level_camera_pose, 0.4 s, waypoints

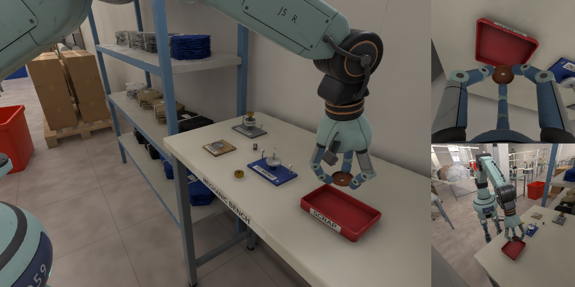R 255 297 417, 23 97 9, -39 0 92, 36, tips 0 -26 146, 23 13 146, -23 12 147. Base. Camera 390, -1 46 89, 100 3 0
R564574354523597509461500592036t500500500i500500500m500500500 B500500500

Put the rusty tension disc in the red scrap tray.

R567579350528596506489497599022t500506498i492496497m507495497
